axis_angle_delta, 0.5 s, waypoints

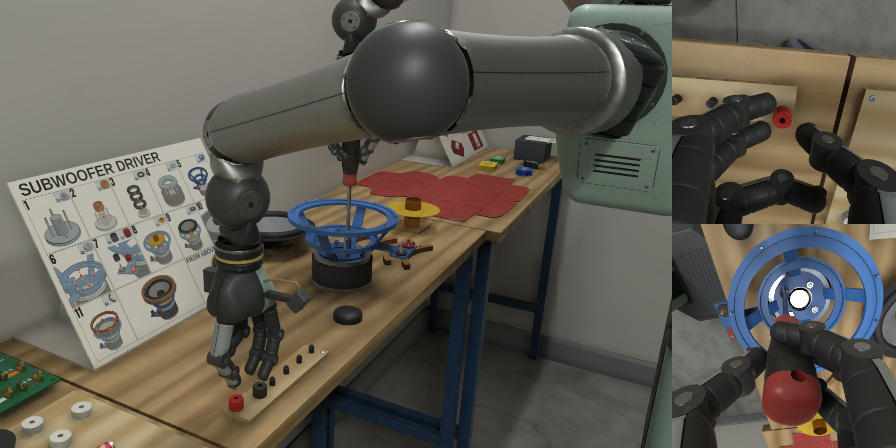R 499 25 1119, 0 -6 -100, 99 -11 0, 29, tips 0 -21 145, 23 0 141, 0 26 147, -23 3 143. L 431 466 922, -1 0 -100, 1 100 0, 18, tips 0 18 145, 23 -15 147, 0 -17 146, -23 20 108. Base. Camera -15 1076 1380, 43 -84 -32, -88 -47 3

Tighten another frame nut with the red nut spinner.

right position: 0.0 -0.1 -0.9; rotation: 0.00 0.02 -1.00 29.4; gripper: 1.4; thumb: 0.0 0.6 -0.2; index: 0.0 -0.2 -0.1; middle: 0.0 -0.7 -0.2; ring: -0.1 -0.1 -0.1
left position: 0.0 -0.1 0.0; rotation: 0.35 -0.39 -0.85 0.2; gripper: 1.8; thumb: 0.0 0.0 0.0; index: 0.0 0.0 0.0; middle: 0.0 0.0 0.0; ring: 0.0 0.0 0.0
base: 0.0 0.0 0.0
